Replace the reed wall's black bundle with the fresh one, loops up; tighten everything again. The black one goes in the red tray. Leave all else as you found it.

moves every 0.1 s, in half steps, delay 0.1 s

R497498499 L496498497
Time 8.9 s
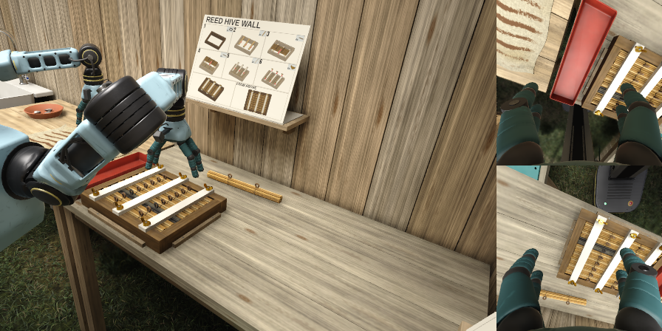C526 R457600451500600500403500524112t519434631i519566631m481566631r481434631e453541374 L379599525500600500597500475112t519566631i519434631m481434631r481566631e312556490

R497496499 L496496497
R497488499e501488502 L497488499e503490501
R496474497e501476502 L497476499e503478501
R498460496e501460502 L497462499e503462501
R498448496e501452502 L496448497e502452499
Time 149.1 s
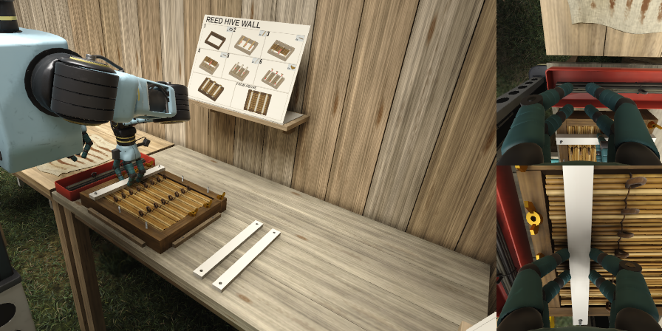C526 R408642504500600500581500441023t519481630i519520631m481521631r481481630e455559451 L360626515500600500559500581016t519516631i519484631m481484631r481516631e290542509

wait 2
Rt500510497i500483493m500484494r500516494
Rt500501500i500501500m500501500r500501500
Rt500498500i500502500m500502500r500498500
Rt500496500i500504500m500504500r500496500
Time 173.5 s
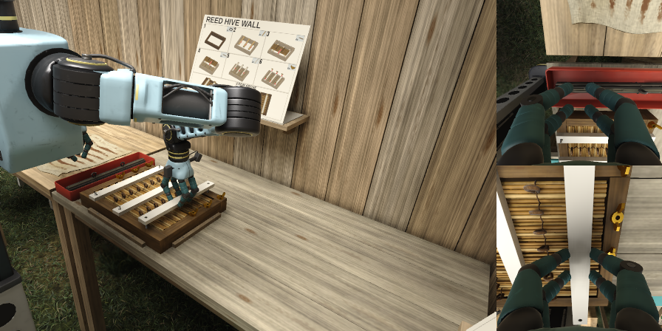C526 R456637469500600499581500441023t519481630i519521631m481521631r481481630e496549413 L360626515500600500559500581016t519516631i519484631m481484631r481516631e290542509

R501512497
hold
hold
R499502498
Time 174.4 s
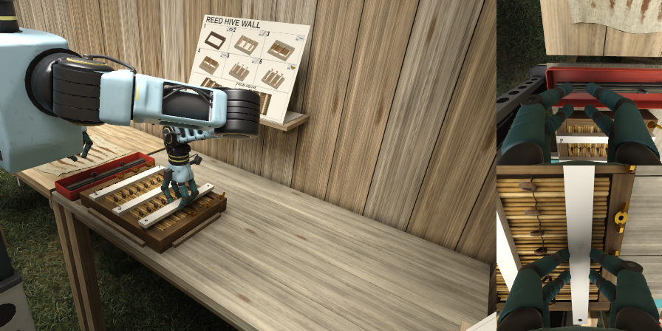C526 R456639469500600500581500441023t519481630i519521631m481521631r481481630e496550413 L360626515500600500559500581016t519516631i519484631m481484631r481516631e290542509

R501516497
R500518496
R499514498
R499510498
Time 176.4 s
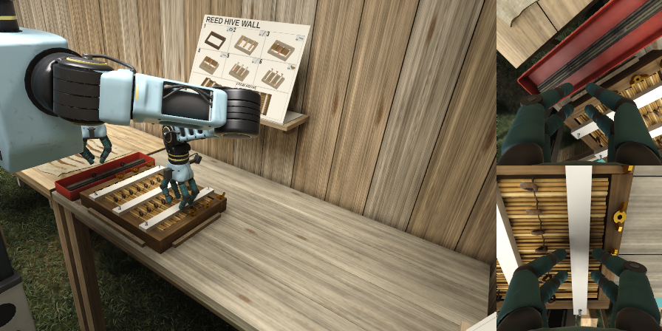C526 R456638469500600500581500441035t519475631i519526631m481525631r481474631e496550413 L378628514500600500596500530016t519516631i519484631m481484631r481516631e306548520

R503482501t500510500i500490500m500490500r500510500 L512500498500518500500t500499500r500499500
R508454503t500505499i500492498m500492498r500508498 L536502495500550500500
R528440515t500503500i500497500m500496500r500504500 L557502493500580500500
R559454530t500504500i500496500m500496500r500504500 L571504492500598500500e577506530
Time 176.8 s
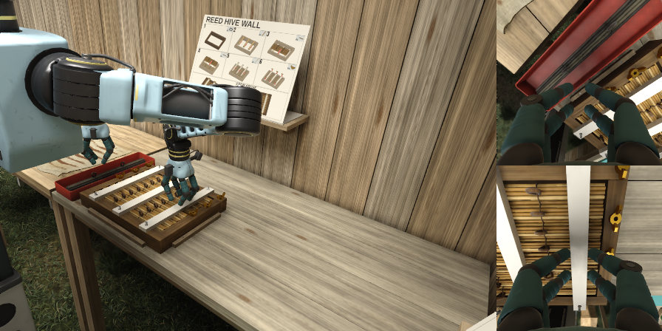C526 R458632470500600500581500441023t519480630i519519630m481519630r481481630e497547411 L383628514500600500600500507015t519516631i519484631m481484631r481515631e311549523

R584476544t500503501 L571508494500602500500
R598492553t500504501r500504501 L569516493499604498500
R599496554t500504499i500492498m500492498r500508498 L555526494499586498500
R593496553t500513495i500481492m500480492r500519492 L536536495501556497500
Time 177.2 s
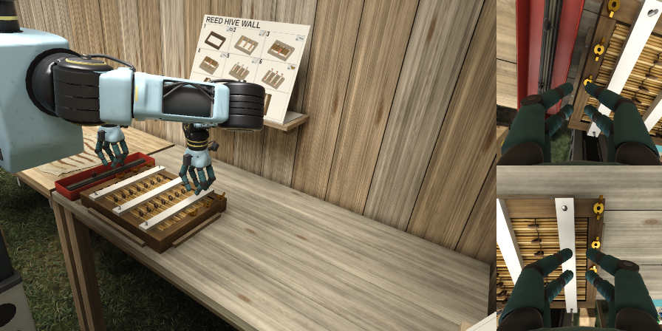C526 R473630478499600499581500441015t519484631i519516630m481515631r481485631e497546412 L394631513499600499587501451015t519515631i519484631m481484631r481515631e324550527

R582504545t500501500i500500501m500500501r500499500 L516536496
R569514536t500497501m500505502r500495502
R548528527
R526536516t500497501
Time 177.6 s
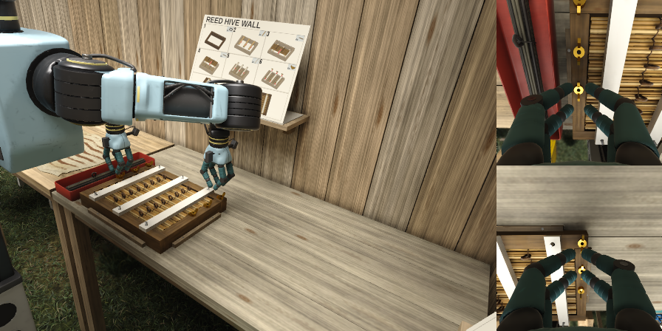C526 R485631486499600499581500441012t519486630i519514631m481513631r481486630e496548415 L397636513500600500581500441015t519515631i519484631m481484631r481515631e327552527

R510532506 L497500499500500500500
R502520499
hold
R498502496
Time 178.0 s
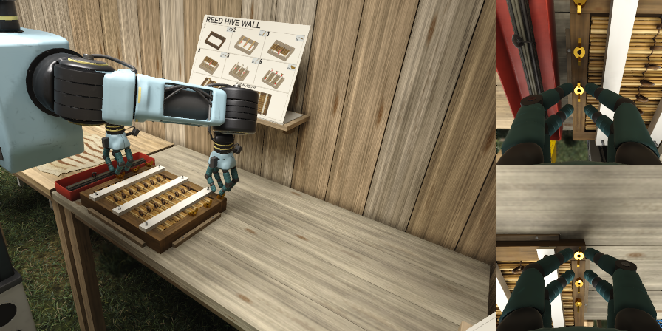C526 R487636487500600499581500441015t519485631i519515631m481515631r481485631e495550417 L397636513500600500581500441015t519515631i519484631m481484631r481515631e327552527

R498500496502500499500
hold
hold
hold
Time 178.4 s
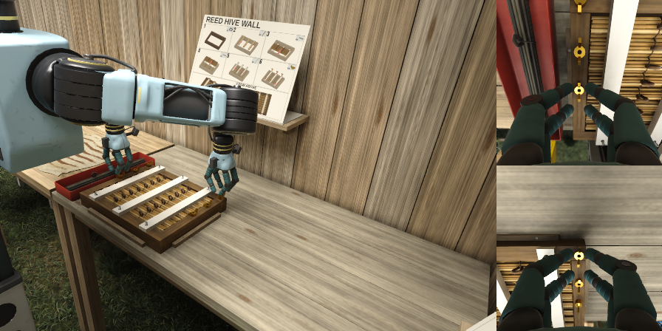C526 R487636487500600500581500441015t519485631i519515631m481515631r481485631e495550417 L396636513500600500581500441015t519515631i519484631m481484631r481515631e327552527

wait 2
R500510500500510500500 L499510498500498500500
R500520500500518500500e493506513 L500520500
R500528500500518500500 L500528500500496500500
R500528500 L500528500
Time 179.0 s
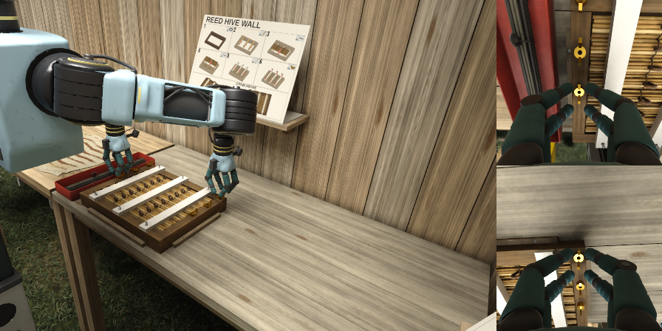C526 R487639487500600500576500435015t519485631i519515631m481515631r481485631e494551418 L397638513500600500581500442015t519515631i519484631m481484631r481515631e328553527

R499520498 L499520498
hold
hold
hold
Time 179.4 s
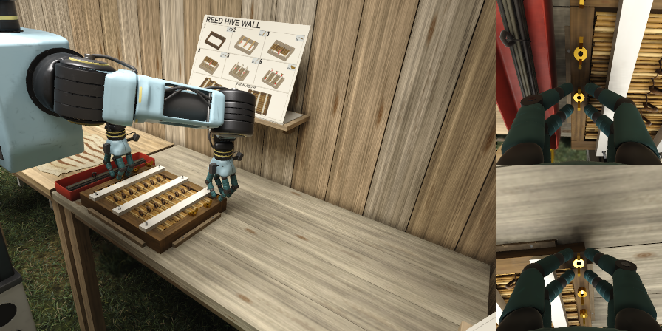C526 R487641487500600500575500434015t519485631i519515631m481515631r481485631e493552418 L397641513500600500582500443015t519515631i519484631m481484631r481515631e328555526

L499500498
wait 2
Rt500505500i500494500m500495500r500505500 Lt500495500i500505500m500506500r500496500
hold
Rt500505500i500494500r500505500 Lt500495500i500505500r500496500
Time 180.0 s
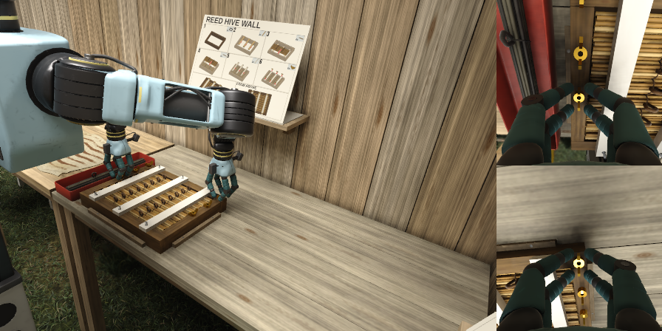C526 R487641487500600500575500434008t519488631i519512631m481512631r481488631e493552418 L397641513500600500582500443009t519512631i519487631m481487631r481513631e328555526

Rt500505500i500494500m500495500r500505500 Lt500495500i500505500m500506500r500496500
Rt500505500i500494500m500495500r500505500 Lt500495500i500505500m500506500r500496500
Rt500505500m500495500r500505500 Lt500495500i500505500m500506500r500496500
Rt500502499i500495498m500497499r500504499 Lt500499500i500501500m500502500r500499500
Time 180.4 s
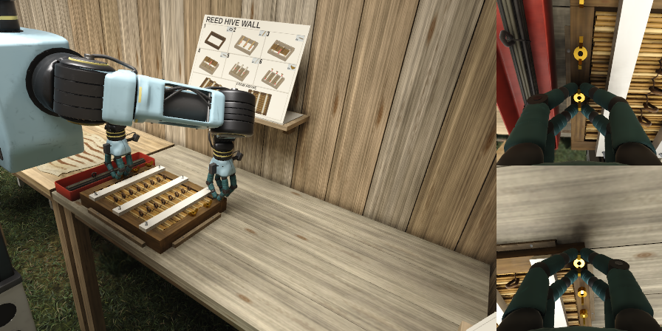C526 R487641487500600500575500434001t519492632i519508632m481509632r481491632e493552418 L397641513500600500582500443001t519508632i519490632m481492632r481510631e328555526

Rt500507496i500488493m500490494r500511494 Lt500495497i500508496m500508496r500492497
Rt500511493i500481489m500483490r500517490 Lt500490495i500516492m500515492r500485493
Rt500513493i500480488m500481489r500518489 Lt500487493i500520489m500519489r500480490
R499498498i500481490m500482491r500517491 L499498498r500481490
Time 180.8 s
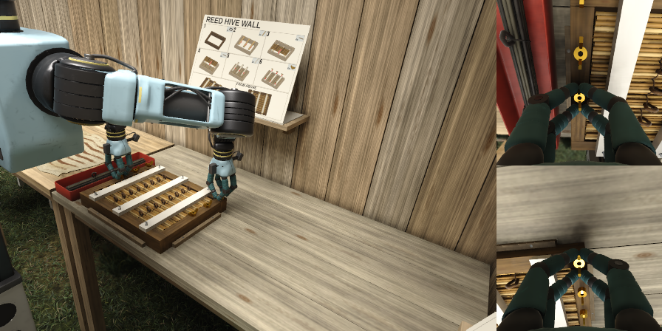C526 R487641487500600500575500434000t519492630i519507631m481508630r481493630e493552418 L397641513500600500582500443000t519506631i519492631m481494631r481509631e328555526

R499492498 L499492498
R499484498t500512495 L498482496500502500500
R499472498500504500500 L498460492500504500500
R496462500500510500500 L496444480500510500500
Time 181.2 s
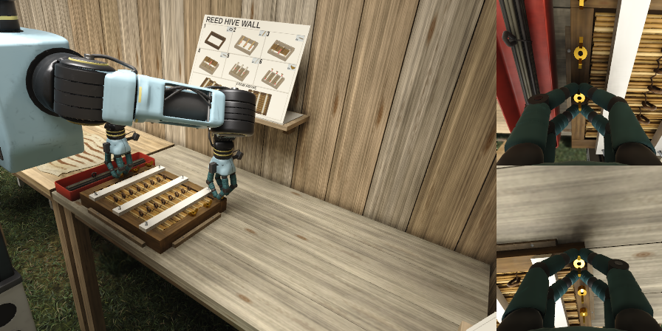C526 R487639487500600500575500434000t519492631i519507631m481508630r481493630e494551418 L397639513500600500581500442000t519506630i519492631m481494631r481509631e327554527

R486456507500522500500 L487450446500524500500
R473458517500530500500 L478468406500538500500
R460470528500536500500 L470488378500548500500e514504502
R454486533500538500500 L468496370500550500500
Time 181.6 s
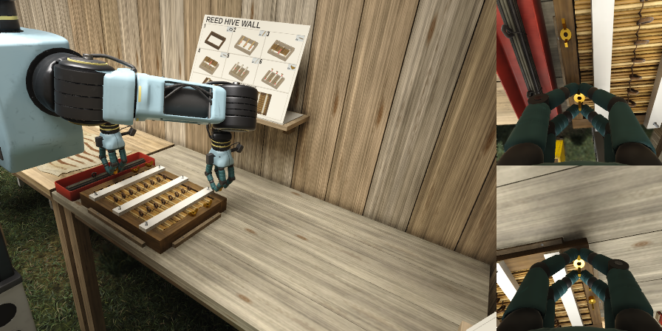C526 R483633489500600500564500423000t519492631i519507631m481508630r481493630e494548419 L394632500500600500569500428000t519506630i519492631m481494631r481509631e327552527

R454498533500534500500 L471500380500548500500
R460506528500530500500 L475502396498540501500
R471512518 L481510422498526501500
R481516510500510500500 L487518446
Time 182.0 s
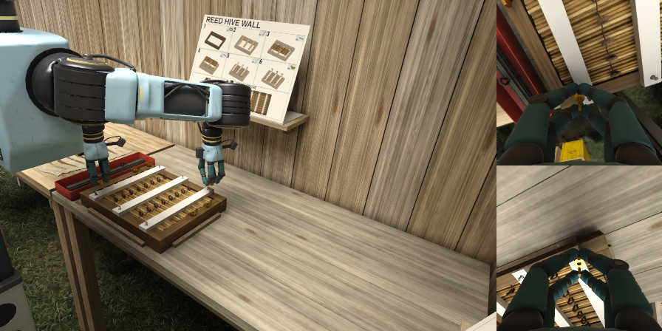C526 R477633495500600500549500413000t519492631i519507631m481508630r481493630e491549425 L390633482500600501550500413000t519506630i519492631m481494631r481509631e332556527

L492516468
hold
hold
hold
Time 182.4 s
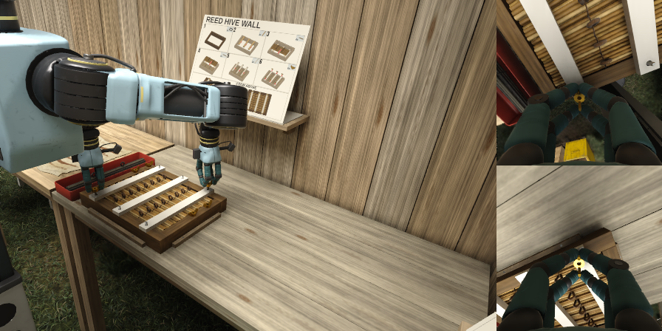C526 R476635495500600500548500412000t519492631i519507631m481508630r481493630e490550426 L389635478500600500549500413000t519506630i519492631m481494631r481509631e334558526

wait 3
L498500501
hold
Lt500489495r500481490
L499500498
hold
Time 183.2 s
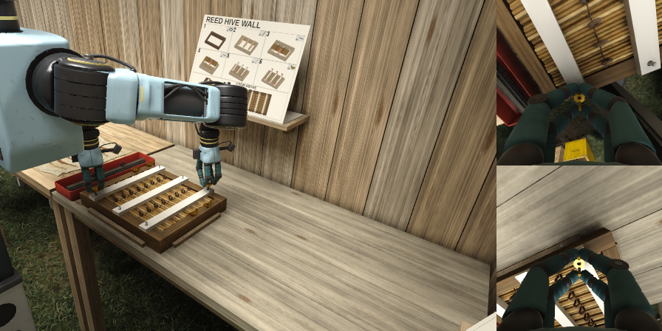C526 R476635495500600500548500412000t519492631i519507631m481508630r481493630e490550426 L389635478500600500549500413000t519506631i519492631m481494631r481509631e334558526

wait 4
R499502498 L498502496
R499506498 L500504496
R497508499 L500506496
R497508499 L499508498
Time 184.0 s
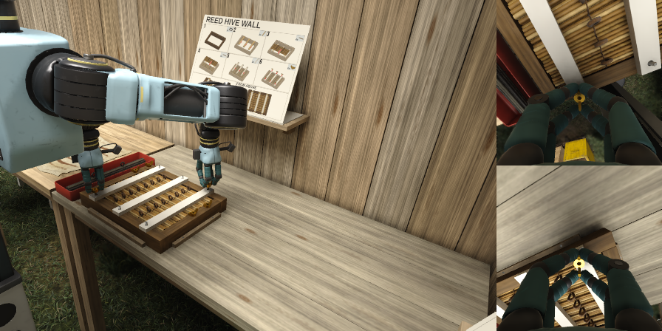C526 R476636495500600500548500412000t519492631i519507631m481508630r481493630e489551426 L389635478500600500549500413000t519506631i519492631m481494631r481509631e334558526

R499508498 L499508498
R499508498 L499510498
R499508498 L499508498
R499506498502506499500 L499508498500508500500
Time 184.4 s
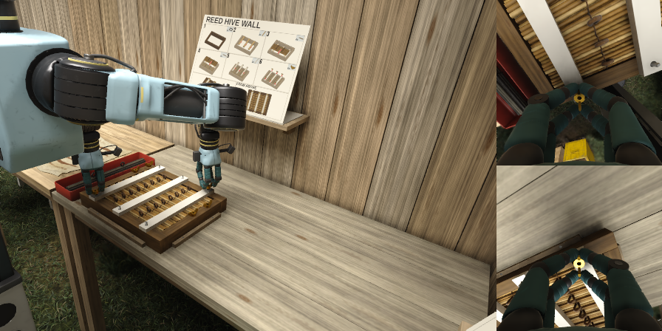C526 R475637495500600500548500412000t519492631i519507631m481508630r481493630e489552426 L389637478500600500549500413000t519506631i519492631m481494631r481509631e334559526

R499504498502536499500 L499504498500538500500
R499502498500572500500 L499502498500572500500
R499502498500598500500 L501502497500598500500
R499502498500608500500 L501502497500608500500e528470510
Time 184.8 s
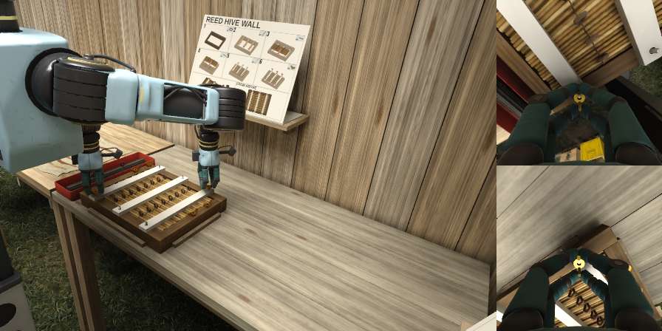C526 R475638496500600500518500402000t519492631i519507631m481508630r481493630e489552426 L389637478500600500518500402000t519506630i519492631m481494631r481508631e336557527

R499502498500612500500e498500501 L501502497500612500500
R499502498500612500500 L501502497500612500500
R499502498500612500500 L501502497500612500500
R499502498500606500500 L499502498500606500500
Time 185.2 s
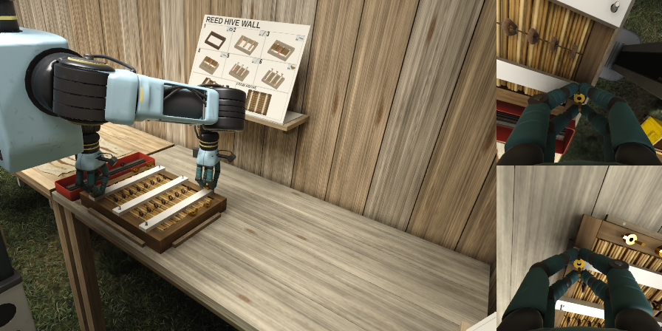C526 R475638496500600500455500411000t519492631i519507631m481507630r481493630e489552426 L389638478500600500455500411000t519506630i519492631m481494631r481508631e341551528

R499500498501576502500 L499500498500578500500
R501500497501542502500
hold
hold
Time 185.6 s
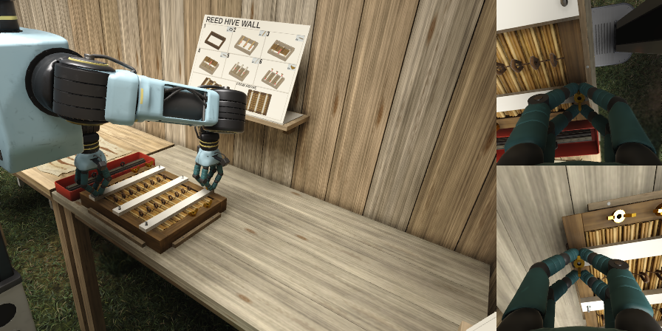C526 R475638495500600500428500431000t519492631i519507631m481508630r481493630e489553426 L389637478500600500428500430000t519506631i519492631m481494631r481508631e343549528

hold
R499502498t500509496i500486493m500486493r500513494 L501502497t500492496i500514493m500513493r500485492
Rt500503499i500495498m500495498r500504498 Lt500497499i500505498m500505498r500495498
Rt500499500i500501500m500501500r500499500 Lt500501500i500499500m500499500r500501500
Rt500497500i500503500m500503500r500497500 Lt500503500i500497500m500497500r500503500
Rt500495500i500505500m500505500r500495500 Lt500505500i500495500m500495500r500505500
Rt500493500i500508500m500507500r500493500 Lt500508500i500493500m500491500r500507500
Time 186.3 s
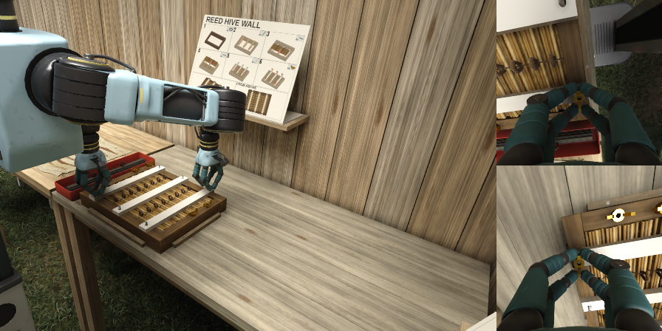C526 R475638495500600500428500431003t519490631i519509631m481510631r481491631e489553426 L389638478500600500428500431003t519508631i519489631m481492631r481511631e343549528

R499498498t500495500m500505500 Li500495500m500493500
Ri500504500 Li500498500r500502500
R498492496r500499500 L497494499t500501500m500499500
R497474495500496500500 L500470504
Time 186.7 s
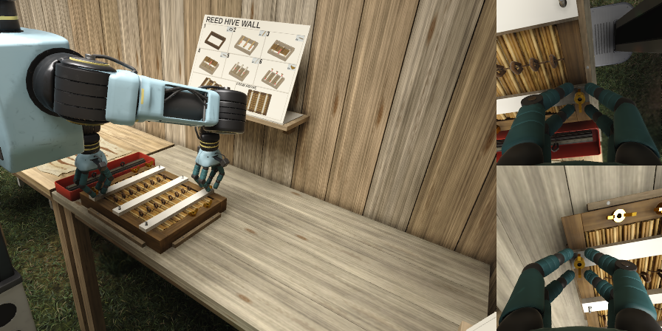C526 R475638495500600500428500431015t519484631i519516631m481515631r481485631e489553426 L389638478500600500428500431015t519516631i519484631m481484631r481516631e343549528

R497454490500486500500 L507446517500494500500
R493450470500456500500 L525448552500464500500
R487460450500422500500 L541464591500426500500
R483478430499398498500 L555484622500396500500
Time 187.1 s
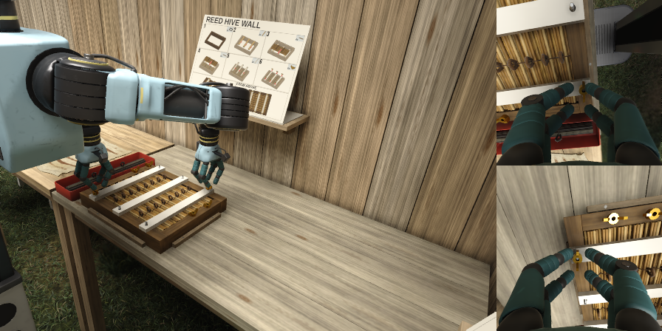C526 R475631493500600501438500421015t519484631i519516631m481515631r481485631e493549421 L391631483500600500436500423015t519515631i519485631m481485631r481516631e338544529

R481490422499388498500 L560494636500380500500e478494500
R480498418497386499500 L561498637500374500500e496498500
R480498418498386501500 L562498639502372499500e513502500
R480500418498384501500 L563498637502372499500
